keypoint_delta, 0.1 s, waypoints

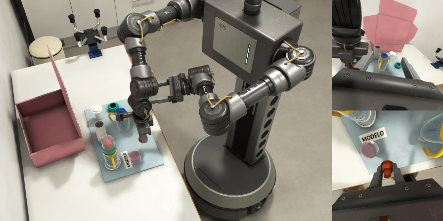R -124 1270 968, 0 100 0, -28 0 96, 28. L -80 1140 1095, -98 17 -6, -6 0 100, 78. Base. Camera 1366, -2 75 66, 100 2 0

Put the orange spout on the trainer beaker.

R443439566523501523478501480 L500500500500500500500500500 B500500500
